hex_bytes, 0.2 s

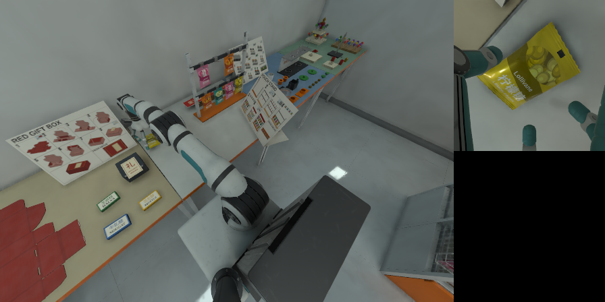R -499 738 636, 0 100 0, 82 0 57, 97, tips 0 -57 147, 113 -37 129, 33 46 146, -33 46 146, -113 -37 129. Base. Camera 799, 0 82 57, 100 0 0

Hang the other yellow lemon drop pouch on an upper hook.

807808804800800800622800800800800800800800800800800800800800800800800800800
